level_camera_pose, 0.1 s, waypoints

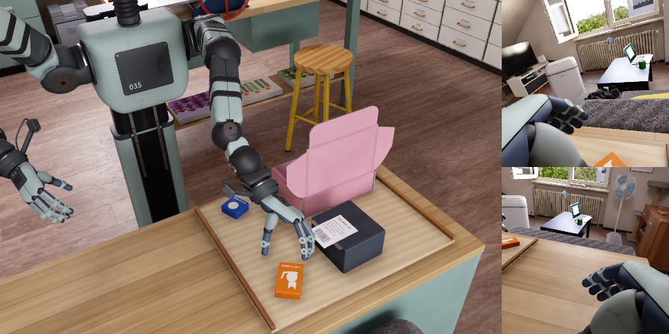R -427 632 747, 64 74 20, 29 0 -96, 72, tips 13 -3 105, 18 81 105, 3 82 105, -10 82 102. L 30 697 632, -7 81 -59, -93 17 34, 72, tips 13 3 105, 18 -81 105, 3 -81 106, -10 -82 102. Base. Camera 1683, -3 60 80, 100 5 0
R393658437564574520529500404072t500500500i500500500m500500500r500500500 L508674408493581441407517534072t500500500i500500500m500500500r500500500 B500500500

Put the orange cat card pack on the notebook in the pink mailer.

R393658437565573520529500404072 L508674407494580441407518534072
